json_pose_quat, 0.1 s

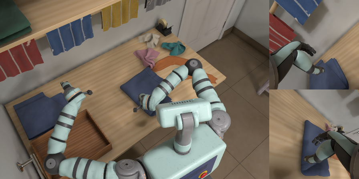R 444 -48 910, 0 0 -100, 95 -30 0, 49, tips 13 9 105, 18 70 105, 4 72 105. L 625 299 1057, 30 5 -95, -94 -15 -31, 51, tips 12 -8 105, 18 -71 105, 3 -72 105. Base. Camera -111 331 2052, 48 -29 -83, -49 -87 2
{"right": {"position": [0.444, -0.048, 0.910], "rotation": [0.001, -0.807, -0.590, -0.003], "gripper": 0.049, "thumb": [0.013, 0.009, 0.105], "index": [0.018, 0.070, 0.105], "middle": [0.004, 0.072, 0.105]}, "left": {"position": [0.625, 0.299, 1.057], "rotation": [0.120, -0.751, 0.642, -0.099], "gripper": 0.051, "thumb": [0.012, -0.008, 0.105], "index": [0.018, -0.071, 0.105], "middle": [0.003, -0.072, 0.105]}, "base": [0.000, 0.000, 0.000]}

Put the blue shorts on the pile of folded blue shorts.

{"right": {"position": [0.444, -0.050, 0.907], "gripper": 0.051, "thumb": [0.013, 0.008, 0.105], "index": [0.018, 0.072, 0.105]}, "left": {"position": [0.625, 0.269, 1.045], "rotation": [0.107, -0.738, 0.660, -0.090], "gripper": 0.052, "thumb": [0.012, -0.007, 0.105]}}
